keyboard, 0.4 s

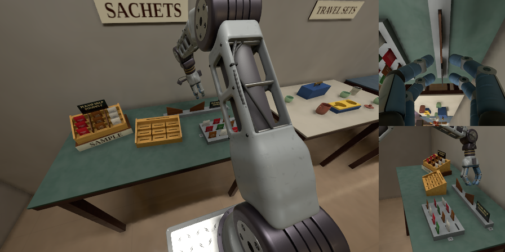R 59 383 707, 35 93 10, -26 0 96, 24, tips 18 -20 146, 18 20 147, -18 20 147, -18 -20 147. Camera 527, 0 68 74, 100 0 0

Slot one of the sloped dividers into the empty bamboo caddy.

> d1 f37
